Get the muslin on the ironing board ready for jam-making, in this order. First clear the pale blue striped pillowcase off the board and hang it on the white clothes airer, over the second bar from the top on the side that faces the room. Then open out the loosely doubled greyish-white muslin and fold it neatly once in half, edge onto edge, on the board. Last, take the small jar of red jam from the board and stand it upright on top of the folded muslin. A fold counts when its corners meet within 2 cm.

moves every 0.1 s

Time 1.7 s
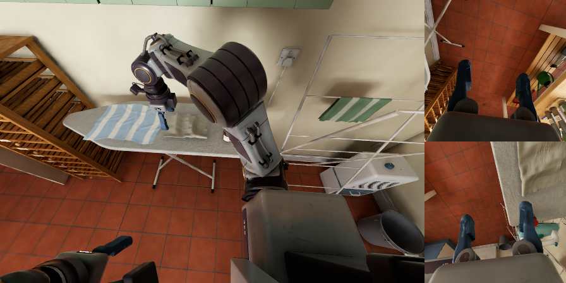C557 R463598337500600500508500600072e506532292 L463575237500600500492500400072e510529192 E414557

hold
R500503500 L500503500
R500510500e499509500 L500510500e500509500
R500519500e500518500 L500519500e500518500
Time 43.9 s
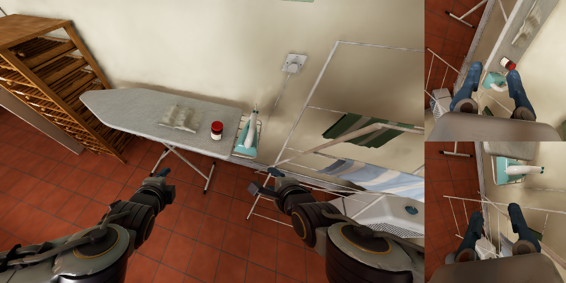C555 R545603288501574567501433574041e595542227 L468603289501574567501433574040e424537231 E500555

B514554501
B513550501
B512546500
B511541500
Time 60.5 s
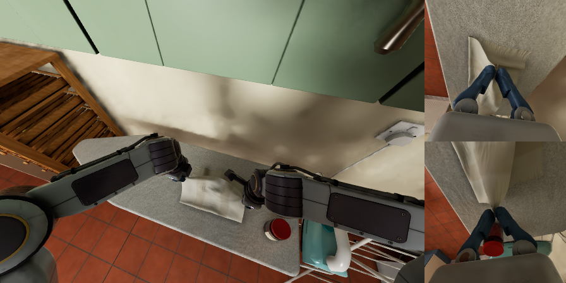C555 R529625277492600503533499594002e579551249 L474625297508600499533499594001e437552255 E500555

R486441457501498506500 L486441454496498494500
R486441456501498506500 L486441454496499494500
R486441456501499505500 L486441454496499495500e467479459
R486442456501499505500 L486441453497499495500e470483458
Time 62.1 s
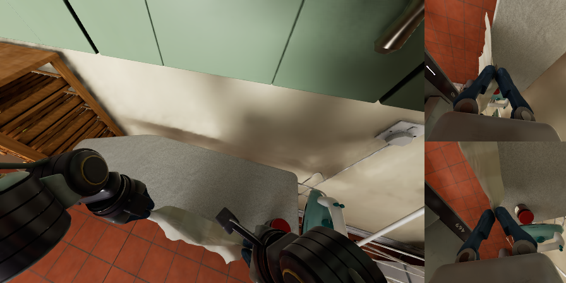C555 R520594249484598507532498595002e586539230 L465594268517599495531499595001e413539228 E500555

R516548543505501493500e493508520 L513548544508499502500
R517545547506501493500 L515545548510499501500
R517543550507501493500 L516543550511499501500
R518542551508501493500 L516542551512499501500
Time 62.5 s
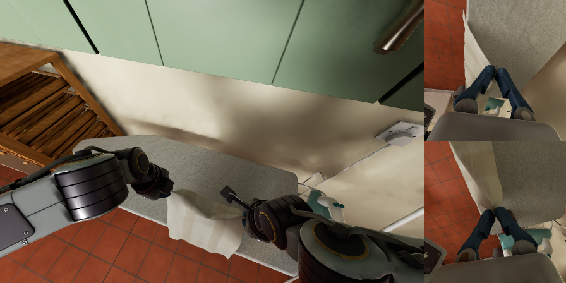C555 R525609265492599513532490594002e583543238 L470609284514599505531490595001e419543240 E500555

R518541552509501492500 L516542552512498501500
R519539552509501492500 L516540553512498501500
R518538552510501493500 L516539553512499500500
R518536553510501493500 L516536553512499500500
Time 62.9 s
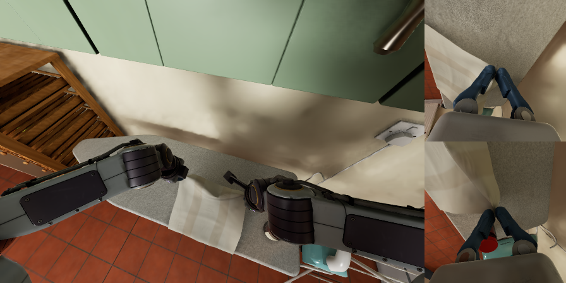C555 R531623282500598522532479593002e579547246 L475623301513598517530479593001e428549251 E500555

R518533554511501493500e488520522 L516534554513499500500e525527527
R519530555512501493500 L516531555514499499500
R520528555512501493500 L516528556514499499500
R519526555513501494500 L517526556514499498500
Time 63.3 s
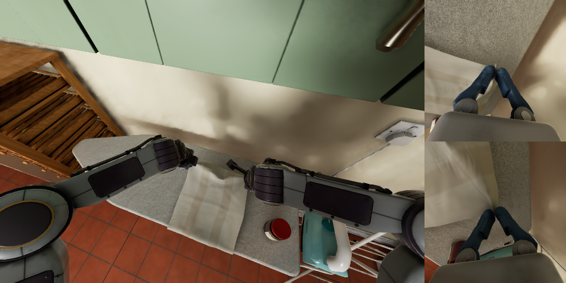C555 R538633300508594533530466589002e575554253 L481633319514594531529466590001e437558259 E500555

R519525556513501494500 L518525556515500498500
R519524556513500494500 L517525556515500498500
R518524553513500494500 L516525553514500498500
R514524542511500495500 L513525542512499498500
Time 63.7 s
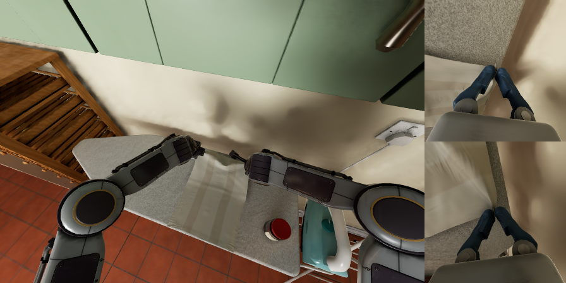C555 R544642318514588545528452583002e570561259 L487642337516588544528453584001e448569265 E500555

R510524528508500496500 L509525528509499498500
R505525512505500498500e497519509 L503525512
R501524502e499516507 L500524502
R499517498e501512505 L498517498502500500500
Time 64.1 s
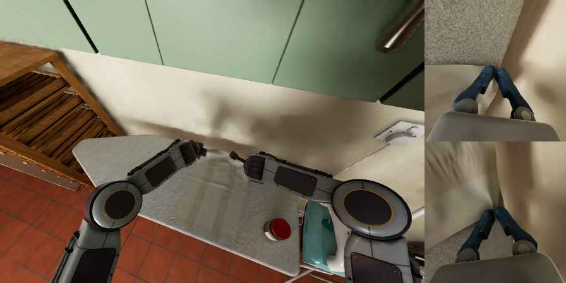C555 R545651323517585550527447581002e568568263 L489651342517585550527448581001e451578267 E500555

R499509498e500505502 L499509498
Re500502501
hold
hold
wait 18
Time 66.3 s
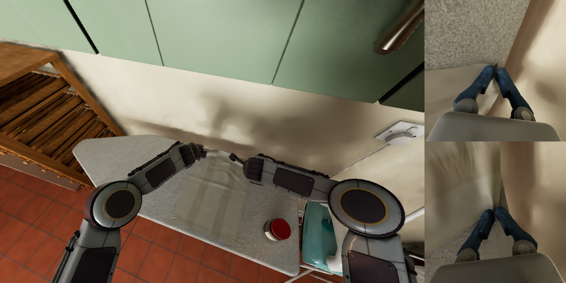C555 R545652322517585550527447581002e568569263 L488652341517585550527447580001e451579268 E500555

R500500500500500500532 L500500500500500500532
hold
hold
hold
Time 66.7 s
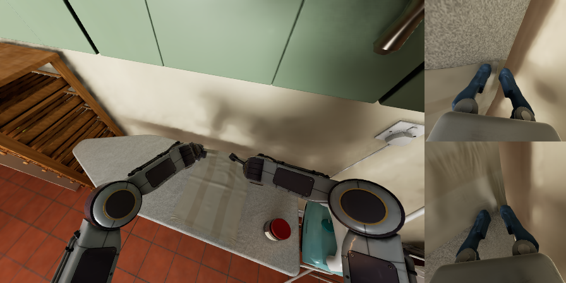C555 R545652322517585550527447581021e568569263 L488652341517585550527447580018e451579268 E500555

hold
hold
hold
hold
R500498499 L499498498
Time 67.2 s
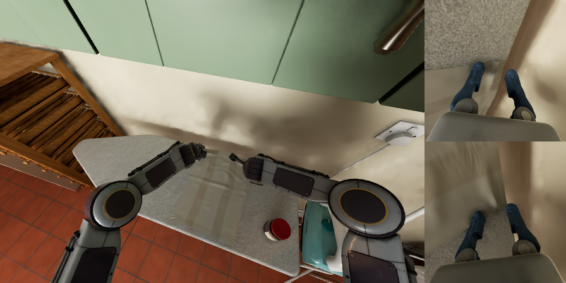C555 R545652322517585550527447581034e568569263 L488652341517585550527447580033e451579268 E500555

R497489491499500500500 L497489491499500500500
R493478480498500501496 L494478480497500501497e482477495
R488473466494500502500 L490473465493500502500
R484475453489500503492 L486475452489500504492
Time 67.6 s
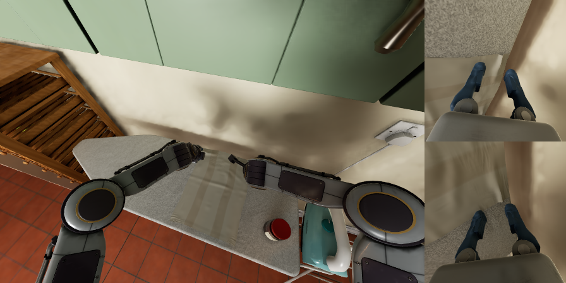C555 R542645315515587547527451582027e570564261 L486645334516587547527451583028e446572266 E500555

R480480442485500504500 L482479441486500505500
R477484435483500505500 L480484434483501505500
R477490431482501505500e506486491 L479489430482501505500
R477495430483501505500e504491494 L479495429482500506500e475479484
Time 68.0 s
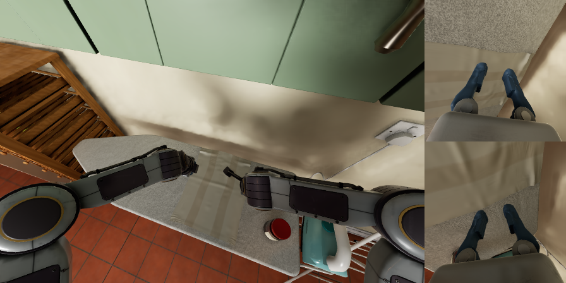C555 R534640293509595530530468590026e571557256 L479640312510595531530468590025e437560261 E500555

R476501431484500505500e501496497 L479501429483500506500
R476507431484500504497e497499500 L479507429484500505500
R477511431485500504500e493503503 L479510430485500505500
R477513432485500504500e490506506 L479513431485500505500
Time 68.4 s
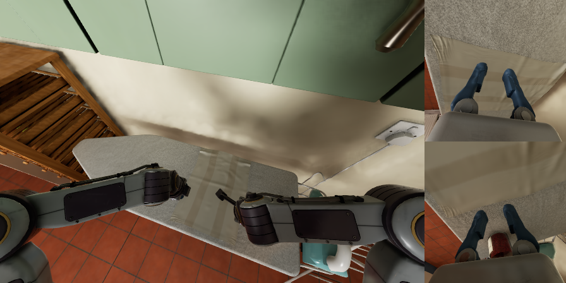C555 R526642270504599514531485594025e571556256 L472642288505599514531485594025e428556256 E500555

R478515435486500504500e487509509 L480515435486500505500
R480518442487500504500 L482518441488500504500
R486525458 L487524458491500503500
R492529476494500502500 L493530475
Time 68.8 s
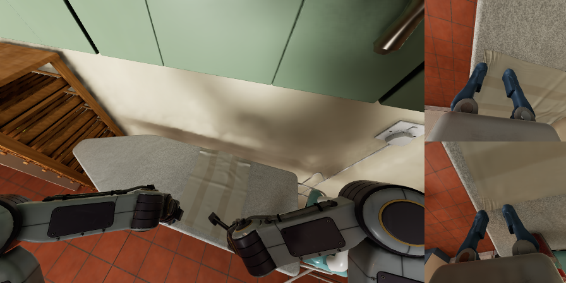C555 R520649253501600502532498595023e566560259 L466649270500600502531498595025e423557255 E500555

R497527490 L497528489
R499521496 L499521496
R500512499 L499512499
R500506499500500500500
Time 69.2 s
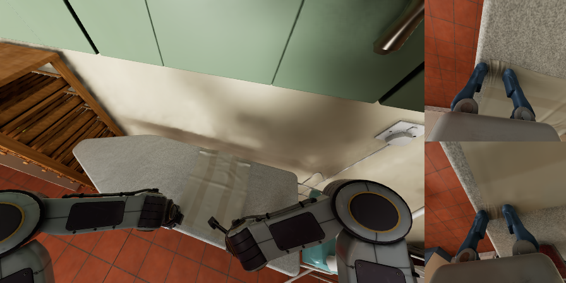C555 R519656251500600500532500595023e563565262 L466656269500600500531500595025e424561258 E500555

L500502500
hold
hold
R500502500500500500477 L500501500499500500475
hold
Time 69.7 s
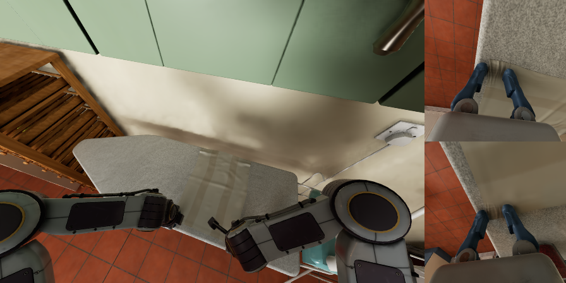C555 R520656251500600501532499595023e563565262 L466656269500600501531500595025e424561258 E500555

hold
hold
hold
hold
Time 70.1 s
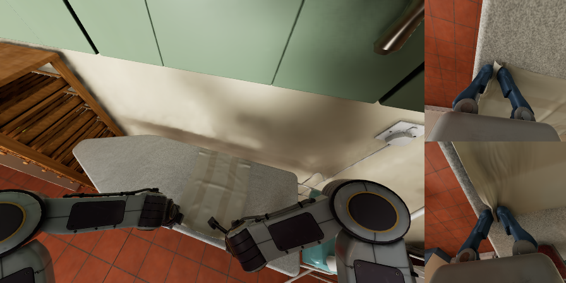C555 R520656251500600501532499595008e562565262 L466656269500600500531500595007e424562258 E500555

hold
L500501499
hold
hold
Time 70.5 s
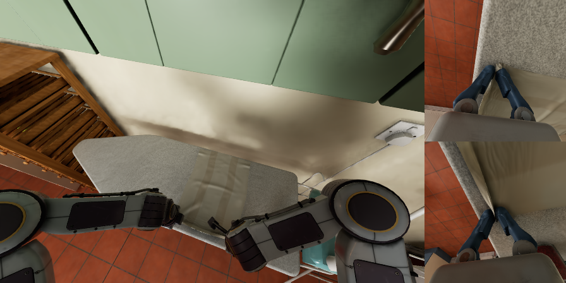C555 R519656251500600501532499595002e562565262 L466656269500600500531500595002e424561258 E500555

R499499498499500500500 L500500499
R497492492494500502500 L497493492495500502500
R495485484489500504500 L495486484490500503500
R492483475484500506500 L492483475483500505500
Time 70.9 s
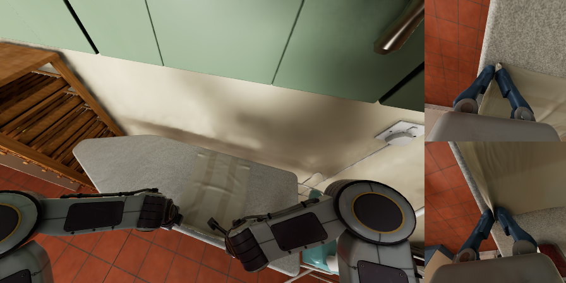C555 R519654249498600495532505595002e564564262 L465654266498600495531505595001e424560257 E500555

R491485470481500506500 L490485470481500506500
R492491476485500505500 L492490476484500505500
hold
R498499495496500501500
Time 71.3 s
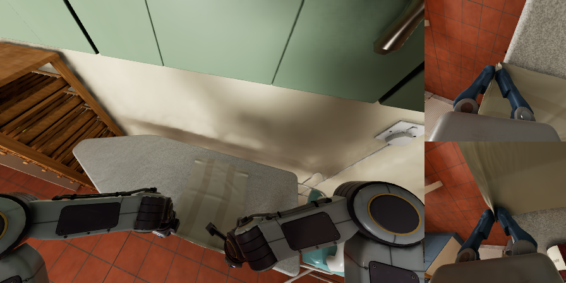C555 R516650241492597479531523592002e569565261 L462650259493597478531523592001e424558256 E500555

R500500499
hold
hold
R500500500
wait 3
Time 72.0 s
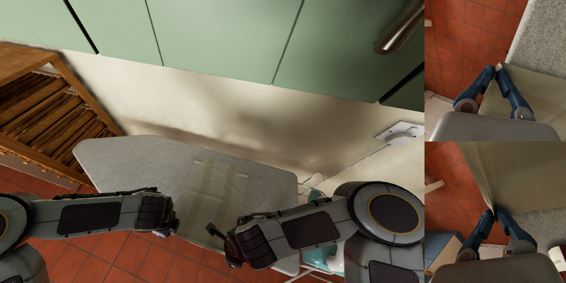C555 R516650241492597477531524592002e569566262 L462650258493597477531524592001e424558256 E500555

hold
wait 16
R505485515502499499500e510492494 L505486515502500500500
R510470530504499499500 L509471530504500499500
R514459543506500498500 L513460542505500499500
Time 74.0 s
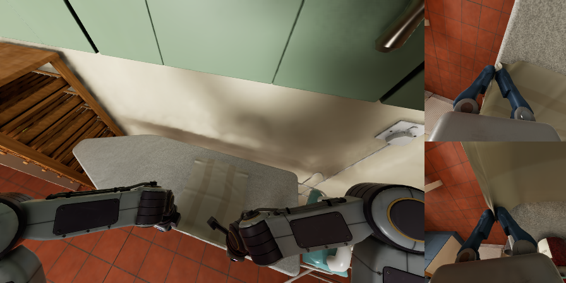C555 R518644246493598480530521593002e572563260 L464644264493598480531521593001e425556255 E500555

R515458546506500498500 L514457545506500498500e513482492
R516462549508500497500 L515461548508500497500
R517468551510499496500 L516467550510499497500
R518477555514499495500 L517477554514499496500
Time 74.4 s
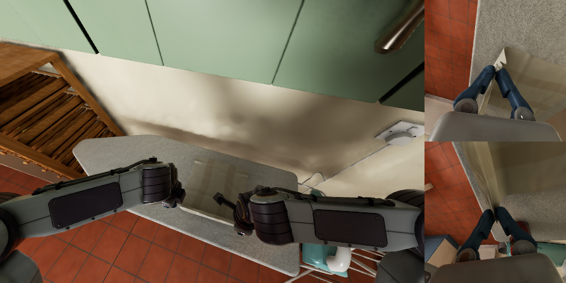C555 R523632263496599489530512595002e576555253 L469631281496599488531512594001e431550253 E500555

R519485559517500494500 L518487558517499495500
R520496562519500494500e493496499 L519497561519499494500
R521504563520500494500 L519505561520499494500
R521514561519499494500 L519514560520499494500
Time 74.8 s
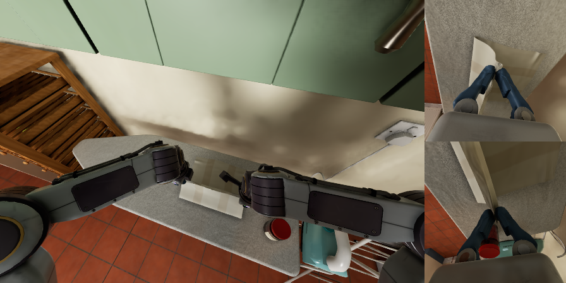C555 R530631283503600509530491595002e574552252 L476630301503600509530491595001e437551255 E500555

R520521559518499494500 L518522558518500495500
R519528556517499495500 L517529555516500495500
R518533553515499496500 L515534551515499496500e516534520
R515535545512500496500 L513535544512499497500e514536518
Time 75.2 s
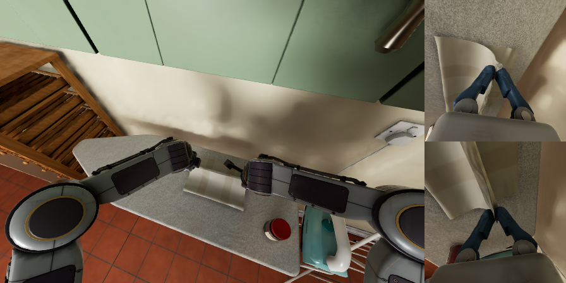C555 R536640302508596526528473592002e571557256 L482640319508596526528473592001e443560261 E500555

R512534536510500497500 L510535535510499498500e514534515
R509531526 L507532525
R506527517 L505528516504500499500
R504519509 L503519509
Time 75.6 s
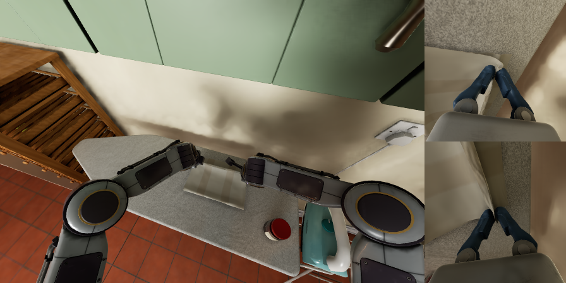C555 R539650311510594532528466590002e569564261 L485650327510594532528466590001e448570266 E500555

hold
hold
hold
hold
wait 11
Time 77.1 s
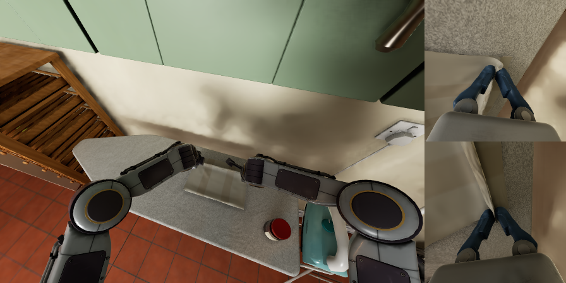C555 R540652311510594533528466590002e568566262 L485652328510594533528466590001e449572266 E500555

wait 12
R500500500500500500522 L499500500500500500522
hold
hold
hold
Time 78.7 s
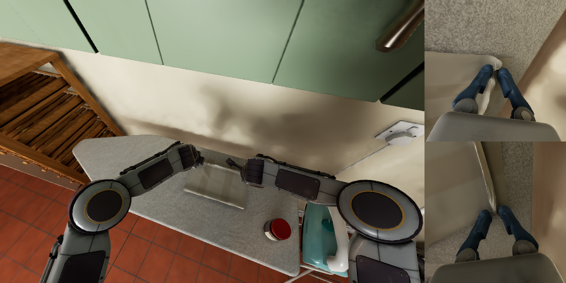C555 R540652311510594533528466590017e569566262 L484652328510594533528466590011e449572266 E500555

L501500500
hold
R502499503 L499500504
R505499507 L497499511
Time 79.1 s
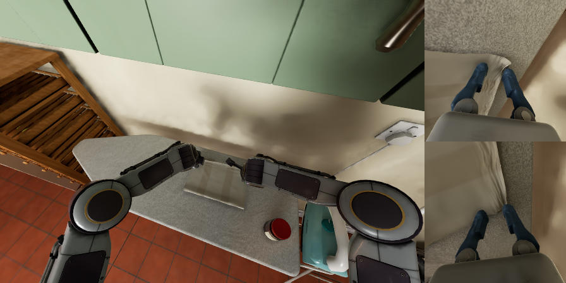C555 R540651311510594533527466590024e569566262 L485652328510594533528466590023e449572266 E500555

R508499512 L496499517
R508501515 L499500520
R507503516 L501503520
R506504516 L503505518
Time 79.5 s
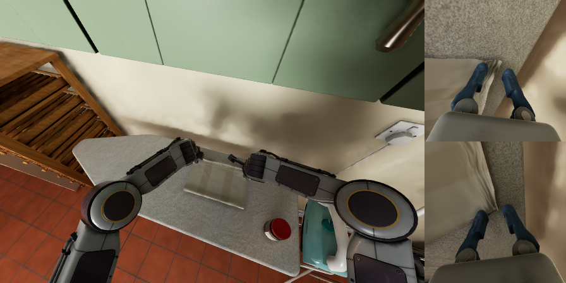C555 R542652316510594532528466590024e568567262 L484652334510594532528466590023e453576267 E500555

R505505514 L504506515
R503506510 L504506510
R502505507 L502504506
L501502503
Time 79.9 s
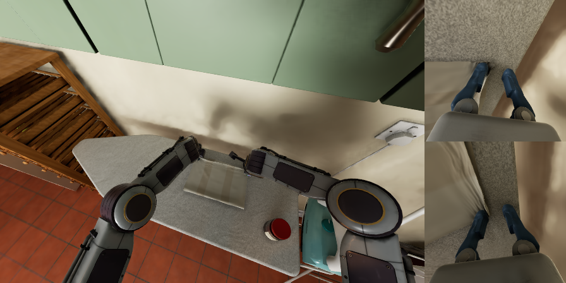C555 R544653320510594532528466590024e567569263 L485653338510594532528466590024e458582267 E500555

R500493499500500500500 L499493499499500500500
R498479494498500501500e505489495 L498480495498500501500
R495467483493500502500e507481491 L495467483493500502500
R491460468486500504500 L491459468486500504500
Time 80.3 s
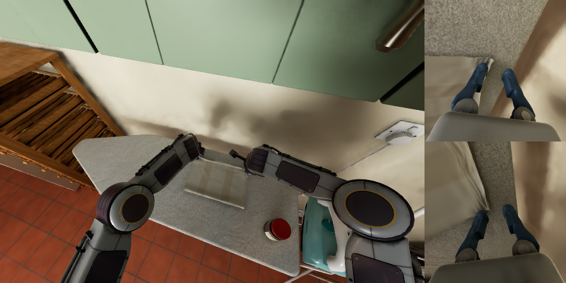C555 R543648318509595530528469591024e568566262 L484648336509595530528469591023e457577266 E500555

R490465464485500504500 L489465464485500504500
R492478474489500503500 L492478474489500503500
hold
hold
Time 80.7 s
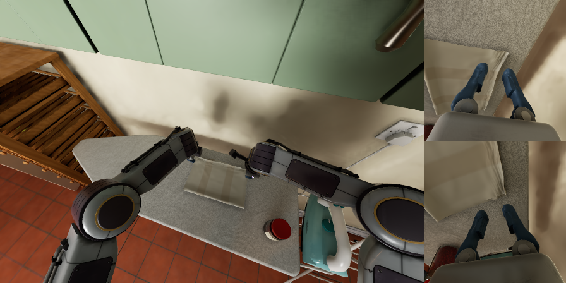C555 R540639309505598518529482594024e570560259 L482639327506598518529482594023e455568264 E500555

hold
hold
R506485484500500500519 L486489485499499500520
R511471469500500500539 L473478470499499500539
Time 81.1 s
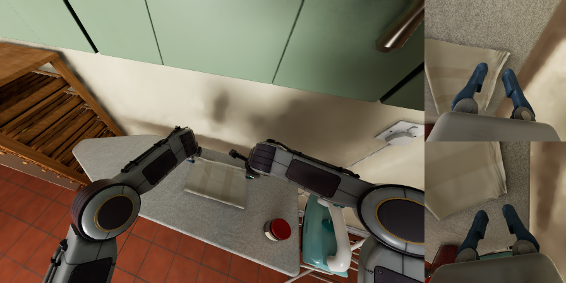C555 R541638308505598517529482594024e571559258 L481638326505598517529483594023e454567264 E500555

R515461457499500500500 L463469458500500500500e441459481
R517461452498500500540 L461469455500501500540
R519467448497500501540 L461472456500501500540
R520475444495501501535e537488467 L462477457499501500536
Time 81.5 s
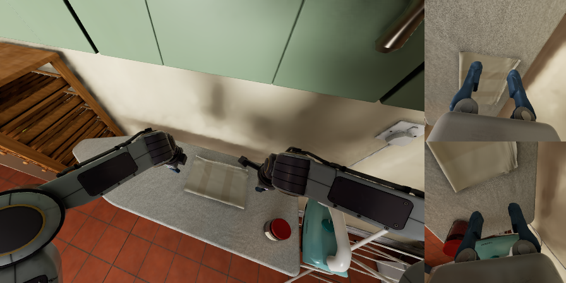C555 R546625292504599516529483594046e582550247 L468628312505598517528482594045e434554256 E500555

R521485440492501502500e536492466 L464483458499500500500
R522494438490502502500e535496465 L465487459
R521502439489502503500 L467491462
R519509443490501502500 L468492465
